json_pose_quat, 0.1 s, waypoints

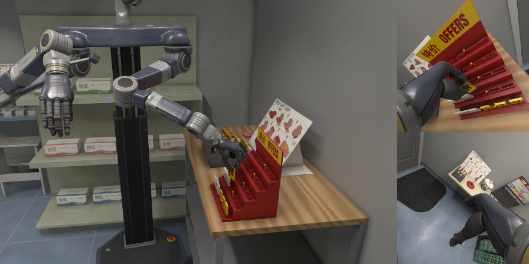R 532 -194 415, 0 0 -100, 100 0 0, 96, tips 15 -12 123, 21 106 124, 4 106 125, -13 107 122, -28 104 102. L 424 352 153, -3 13 -99, 6 -99 -13, 1, tips 15 -39 124, 24 -55 125, 6 -54 125, -10 -43 56, -22 -41 51. Base. Camera 1415 -47 700, -91 24 -35, 25 97 1
{"right": {"position": [0.532, -0.194, 0.415], "rotation": [0.001, -0.707, -0.707, 0.000], "gripper": 0.096, "thumb": [0.015, -0.012, 0.123], "index": [0.021, 0.106, 0.124], "middle": [0.004, 0.106, 0.125], "ring": [-0.013, 0.107, 0.122], "little": [-0.028, 0.104, 0.102]}, "left": {"position": [0.424, 0.352, 0.153], "rotation": [0.065, -0.997, -0.030, 0.012], "gripper": 0.001, "thumb": [0.015, -0.039, 0.124], "index": [0.024, -0.055, 0.125], "middle": [0.006, -0.054, 0.125], "ring": [-0.010, -0.043, 0.056], "little": [-0.022, -0.041, 0.051]}, "base": [0.000, 0.000, 0.000]}

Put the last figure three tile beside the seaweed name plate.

{"right": {"position": [0.532, -0.193, 0.414]}, "left": {"position": [0.426, 0.350, 0.141], "rotation": [0.063, -0.998, 0.013, 0.006], "gripper": 0.000, "thumb": [0.016, -0.049, 0.121], "index": [0.023, -0.051, 0.124], "middle": [0.006, -0.050, 0.123]}, "base": [0.000, 0.000, -0.001]}
